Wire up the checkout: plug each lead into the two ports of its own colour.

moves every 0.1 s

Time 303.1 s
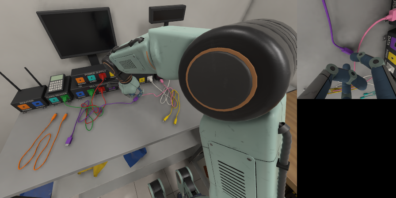C547 R480611359515595527546469583026t500528602i515509647m485509646e525522281 E479547

hold
hold
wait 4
R500501499500501500500
R501502497500503500500
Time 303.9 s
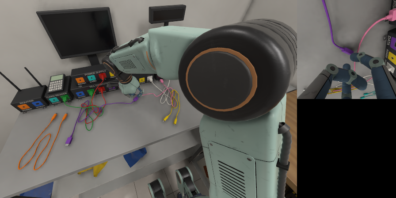C547 R480611359515595527546469583026t500528602i515509647m485509646e524522281 E479547

R502504494500505500500
R503505493500507500500
R502504495500506499500
R502503497500503499500
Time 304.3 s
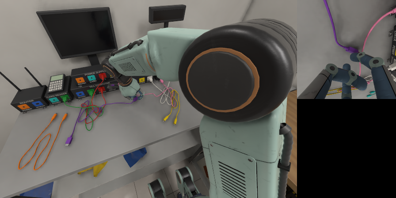C547 R481612357518595526553469579026t500528602i515509647m485509646e524522281 E479547

R500504499500501500500
R499506501
R497507503
R495506504
